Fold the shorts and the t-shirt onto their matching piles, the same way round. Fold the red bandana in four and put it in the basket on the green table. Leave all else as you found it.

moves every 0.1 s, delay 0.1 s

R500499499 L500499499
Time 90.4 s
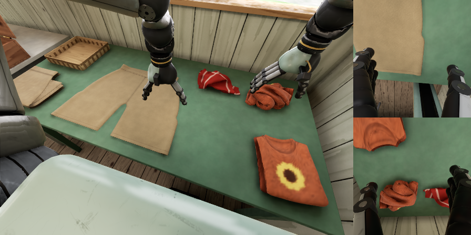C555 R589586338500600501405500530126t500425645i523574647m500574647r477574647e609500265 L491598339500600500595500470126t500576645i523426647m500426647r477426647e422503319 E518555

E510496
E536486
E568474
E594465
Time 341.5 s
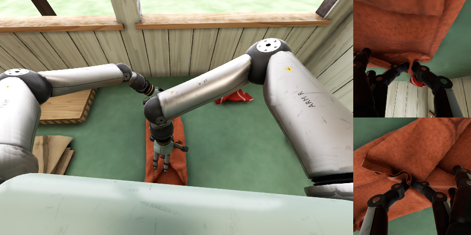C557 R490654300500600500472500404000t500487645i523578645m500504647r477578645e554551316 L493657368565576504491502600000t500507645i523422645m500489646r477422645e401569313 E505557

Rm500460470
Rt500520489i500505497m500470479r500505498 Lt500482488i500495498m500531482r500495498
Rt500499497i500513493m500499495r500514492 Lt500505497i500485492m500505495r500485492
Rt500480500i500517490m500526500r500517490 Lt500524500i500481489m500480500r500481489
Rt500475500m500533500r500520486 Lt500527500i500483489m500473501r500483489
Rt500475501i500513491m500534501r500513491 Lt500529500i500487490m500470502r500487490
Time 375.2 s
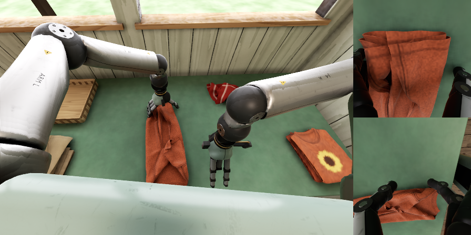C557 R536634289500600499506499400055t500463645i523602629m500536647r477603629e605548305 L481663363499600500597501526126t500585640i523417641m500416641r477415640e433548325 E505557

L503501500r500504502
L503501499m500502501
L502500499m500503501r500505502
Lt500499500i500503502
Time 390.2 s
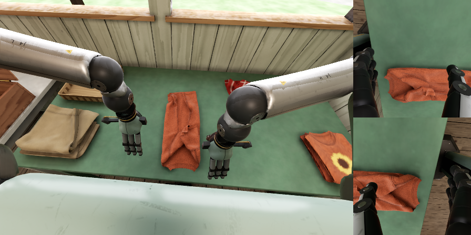C557 R537633291500600500506500400126t500425645i523574646m500574647r477574647e607548309 L463631311500600501506499600126t500575645i523426647m500426646r477426647e398531314 E505557

hold
hold
hold
L497497493
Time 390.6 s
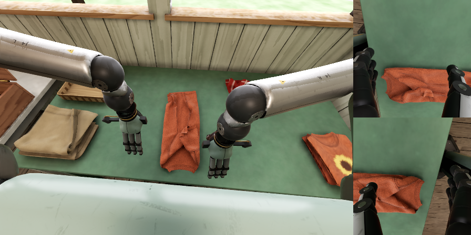C558 R536634289500600499506499400126t500425645i523574646m500574647r477574647e604548303 L462632309499600499506501600126t500575645i523426647m500426646r477426647e395530307 E505557

hold
hold
hold
hold
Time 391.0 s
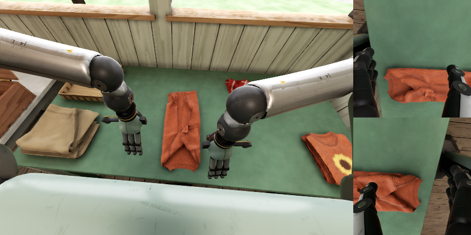C557 R536634289500600499506499400126t500425645i523574646m500574647r477574647e605548305 L462632310500600500506500600126t500575645i523426647m500426646r477426647e396530309 E505557

R499500499t500502500i500499500m500499500r500499500 L502500498t500498500i500501500m500501500r500501500
R498500499t500505500i500495500m500496500r500495500e499494501 L504500496t500495500i500505500m500505500r500505500
R498501500500501500500t500508500i500492500m500492500r500492500e498489501 L506502495t500492500i500508500m500508500r500508500
R497501501t500510500i500490500m500490500r500490500e495491501 L508503495t500490500i500510500m500510500r500510500
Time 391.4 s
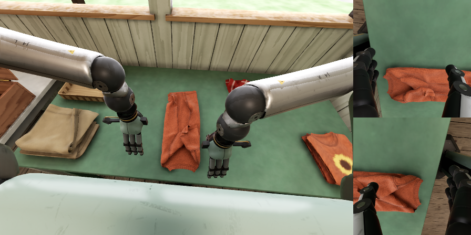C557 R536634290500600499506499400125t500428645i523571647m500571647r477571647e604547305 L463632309500600500506500600125t500572645i523429647m500429647r477429647e397530310 E505557

R497502501500502500500t500511500i500490500m500490499r500490500e496492502 L510503495t500489500i500510500m500511500r500510500
R497502501t500509500i500489500m500490499r500489500e496493502 L510503494t500491500i500511500m500511500r500511500
R496502502501501500500t500507500i500489500m500490500r500489500e496494503 L511503494t500493500i500511500m500511500r500510500
R496503501500501500500t500506500i500489500m500490500r500489500e494495502 L511504493t500495500i500511500m500511500r500510500
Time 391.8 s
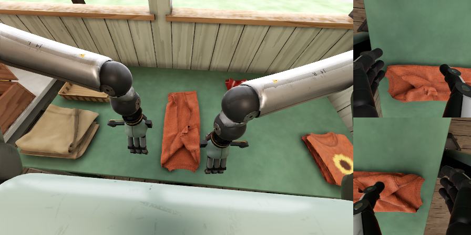C557 R534636291500600499503499400101t500439645i523558647m500558647r477558647e602543306 L467634307500600500506500600101t500561645i523442647m500442647r477442647e401531312 E505557

R496502501500502500500t500506500i500489500m500489500r500489500e495493502 L511504494t500495500i500511500m500511500r500511500
R496501501t500507500i500489500m500489500r500489500e496493502 L510504494t500493500i500511500m500511500r500511500
R496502501500501500500t500508500i500489500m500489500r500489500e494494502 L511504494t500492500i500511500m500512500r500511500
R496503501500502500500t500509500i500488500m500488500r500488500e494494502 L511504493t500491500i500511500m500512500r500511500
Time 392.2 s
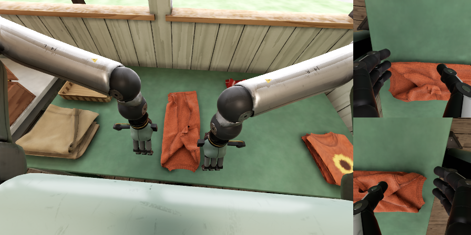C557 R533637291500600500501500400085t500444645i523547647m500547647r477547647e599540307 L471636305500600500506500600085t500556645i523453647m500453647r477453647e407532316 E505557

R496502502t500509500i500490500m500489500r500490500e495493502 L511503494t500491500i500511500m500511500r500511500
R496502501500501500500t500510500i500495500m500495500r500495500e495493502 L511503494t500490500i500505500m500505500r500505500
R496502501500502500500t500510500i500496500m500496500r500496500e493494501 L510504494t500490500i500505500m500504500r500505500
R496502501t500510500e493494501 L510504494t500490500
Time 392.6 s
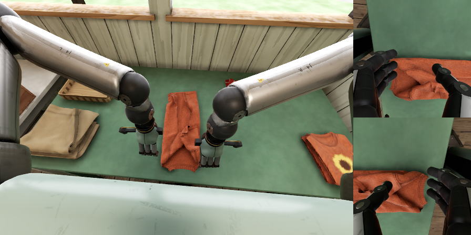C557 R531638292500600499499499400063t500455646i523535647m500535647r477535647e596537308 L477638302500600500506500600062t500545646i523465647m500465647r477464647e413534319 E505557

R496501502501501500500t500505500i500499500m500499500r500499500 L511503494t500491500
R497502501501501500500t500506499i500495499m500495499r500495499 L510503494t500494499i500504499m500504499r500505499
R497503501500502500500t500501500i500499500m500499500r500499500 L510504493t500499500i500500499m500500499r500501500
R496502502t500504500 L511504494t500498500
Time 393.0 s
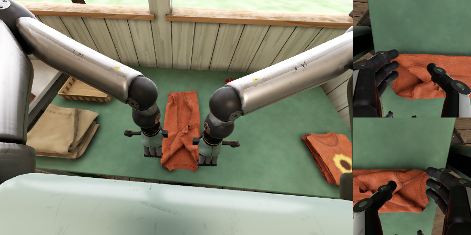C557 R529639294500600500497500400053t500462645i523532646m500533646r477532647e593535309 L481639300500600500506500600051t500536645i523468647m500468646r477468647e419535321 E505557

R496502501500501500500t500503500 L510503495t500498500m500498500
R497502501500501500500r500501500 L507503495r500499500
R498501500 L505502496
R498500500 L504501497
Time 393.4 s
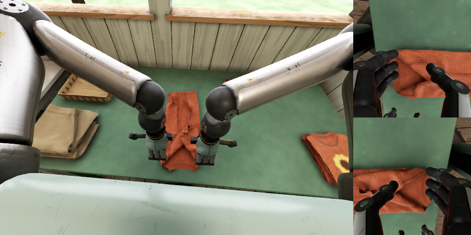C557 R528640294500600500495500400050t500465645i523532647m500533647r477532647e591537310 L485641298500600500506500600051t500535645i523467646m500467646r477467647e424537323 E505557

hold
hold
hold
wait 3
L500499499501499500500
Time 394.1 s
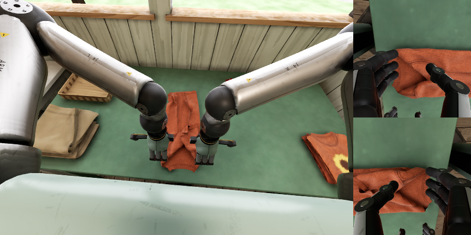C557 R527640295500600500495500400050t500465645i523532647m500533647r477533647e591537310 L486641298500600500506500600050t500535645i523467646m500467646r477467647e426537323 E505557

hold
L500499499500500500500
hold
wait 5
R499502499501501500500t500504500i500497500m500496500r500496500 L500502499t500496500i500503501m500503501r500504500
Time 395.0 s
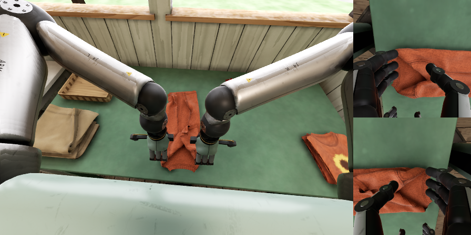C557 R527640295500600500495500400050t500465645i523532647m500533647r477533647e591537310 L486641298500600500506500600050t500535645i523467646m500467646r477467647e426537323 E505557

R498505499t500506499m500497500r500497500 L501505498t500497499i500501500m500501500r500502499
R497507499500500500500t500502500i500498500m500499500r500499500 L502508498t500489498i500505500m500505500r500506499
R497509499t500503500i500498500m500498500r500498500 L502510498t500498500i500502500m500502500r500502500
R496512499t500501500 L502512498t500495499i500503500m500503500r500503500
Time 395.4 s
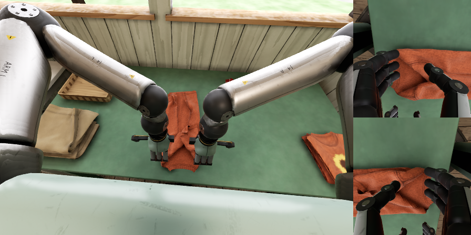C557 R526643295500600500494500400044t500469645i523530647m500531647r477531647e590538311 L486644297500600500506500600042t500529644i523470646m500469646r477471646e427539324 E505557

R496513499 L502513498t500502500i500501500m500501500r500500501
R496514499 L503514498t500502500
R496513500 L503513498r500499500
R497511499 L502511498
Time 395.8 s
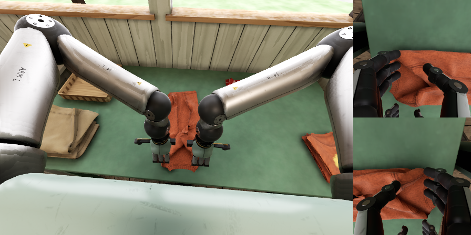C557 R525649295500600500494500400042t500470645i523529647m500529647r477529647e588543312 L487650297500600500506500600041t500529644i523471646m500471646r477471647e429544325 E505557

R497509499 L502509498
R498507499 L502507498
R499504499 L501505498
R499502499
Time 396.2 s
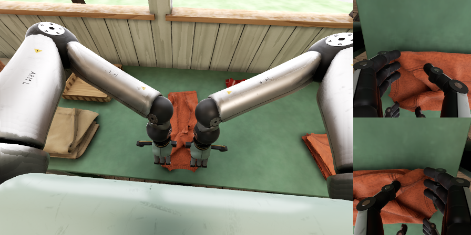C557 R524652295500600500494500400042t500470645i523529647m500529647r477529647e586547313 L488654297500600500506500600042t500530644i523471646m500471646r477471647e431547325 E505557

hold
hold
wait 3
R500501499 L500502500
R500503499 L500504500e500502500
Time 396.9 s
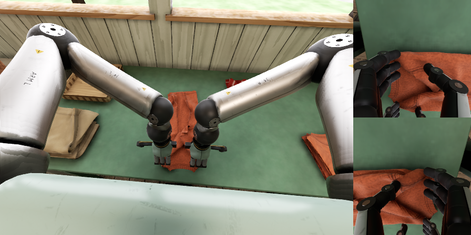C557 R524653295500600500494500400042t500470645i523529647m500529647r477529647e586548313 L488654296500600500506500600042t500530644i523471646m500471646r477471647e431548325 E505557

R500505499 L500505499e501502500
R500505499e498501500 L500505499e499502501
R500505499 L500504499500500499500
R500505499 L500504499
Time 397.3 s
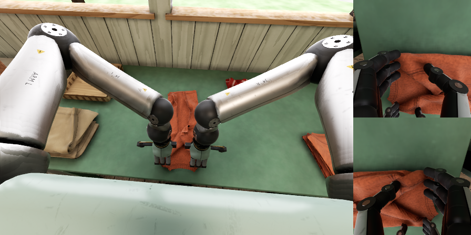C557 R524655295500600500494500400042t500470645i523529647m500529647r477529647e585549313 L488656297500600500506500600042t500530644i523471646m500471646r477471647e431549325 E505557

R500505499 L500506498
R500504500 L500505500
R500505499 L500505500
R500505499 L500504499
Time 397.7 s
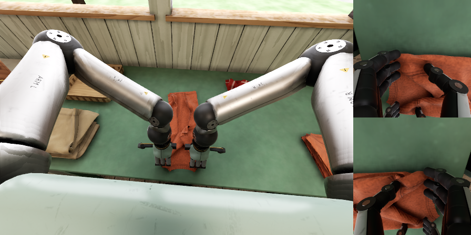C557 R524658295500600500494500400042t500470645i523529647m500529647r477529647e585551314 L488660297501600500506500600042t500530644i523471646m500471646r477471647e431552325 E505557

R500504499 L500504498
R500504499 L500505499
R500499499t500499500 L500498499t500500501
Lt500501501
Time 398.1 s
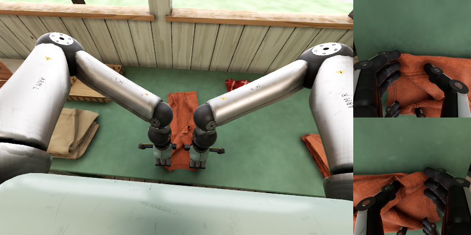C557 R524660295500600500494500400041t500470645i523529647m500529647r477529647e585552314 L488661297501600500506500600041t500530644i523471646m500471646r477471647e431553325 E505557

R500499499
hold
hold
L500500499
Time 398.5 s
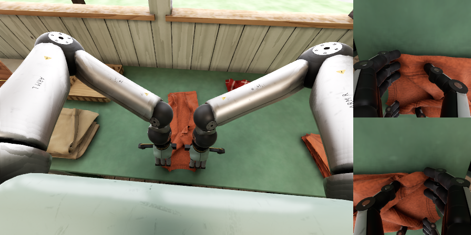C557 R524659295500600500494500400042t500469645i523529647m500529647r477529647e585552314 L488661297501600500506500600042t500531645i523471646m500471646r477471647e431552325 E505557

R500500499
R500501499 L500501499
R500502499
R500502499 L500501499
R500502499500501500500
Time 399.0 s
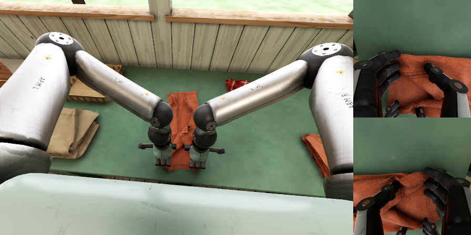C557 R524660295500600500494500400042t500469645i523529647m500529647r477529647e585552314 L488661297501600500506500600042t500531645i523471646m500471646r477471647e431553325 E505557

R500502499 L500502499
R500502499500500500500
Rt500500501 Lm500499501
hold
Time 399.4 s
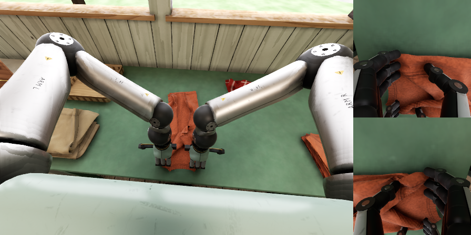C557 R524660295500600501494501400042t500469645i523529647m500529647r477529647e585553314 L488661297501600500506500600041t500531645i523471646m500471646r477471647e431553326 E505557

hold
Rt500501501i500497500m500498500r500498500 Lt500498500i500502500m500501500r500502500
R500502500t500505500i500495500m500495500r500495500 L500501500t500495500i500505500m500505500r500505500
Ri500495500m500495500 L500501501
R500502500t500505500i500495500m500495500r500495500 L500501501t500495500i500505500m500505500r500505500
R500502500t500505500i500494500m500495500r500495500 L500502501t500495500i500505500m500505500r500505500
